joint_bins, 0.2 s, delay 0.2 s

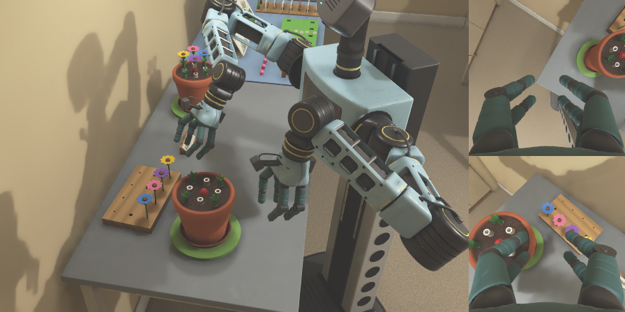R joints 120 49 -109 136 -108 70 -8, 444 -107 232, 56 11 -82, 17 -98 -1, 55, tips 19 -36 131, 19 36 131, -19 36 131, -19 -36 131. L joints 98 77 -59 131 -75 108 -33, 361 272 330, 26 -1 -96, -1 -100 1, 35, tips 19 26 131, 19 -26 131, -19 -26 131, -19 26 131. Torso joints 681. Base. Camera 686 914 1038, -27 -73 -63, -94 34 0

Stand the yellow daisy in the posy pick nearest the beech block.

120 150 119 118 122 112 96 125 128 128 128 128 128 128 128 128 128 128 128 128 128 128 128 128 128 128 128 82 128 128 128 128 128 128 128 128 128 128 128 128 128 128 128 128
